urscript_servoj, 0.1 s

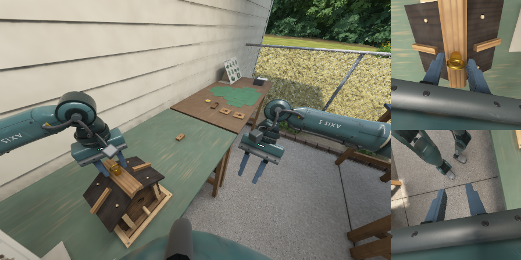R joints 81 61 -83 114 -64 89 -85, 333 -192 224, -38 33 -86, 65 76 0, 34. L joints 81 57 -74 121 -90 100 -83, 385 222 242, 1 1 -100, -55 84 0, 41. Torso joints 496. Base. Head -5 38. Camera 115 -8 587, 78 -7 -62, -9 -100 0
servoj([1.4166, 1.0564, -1.4434, 1.9949, -1.1149, 1.5569, -1.4912]) # right
rq_move(176) # right
servoj([1.4203, 0.9882, -1.2948, 2.1149, -1.5757, 1.7452, -1.4480]) # left
rq_move(161) # left
set_torso([0.496])
set_base([0.000, 0.000, 0.0000])
set_head([-0.0875, 0.6645])

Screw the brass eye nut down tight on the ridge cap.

servoj([1.4084, 0.9878, -1.2807, 2.1112, -1.5741, 1.7492, -0.9113]) # left
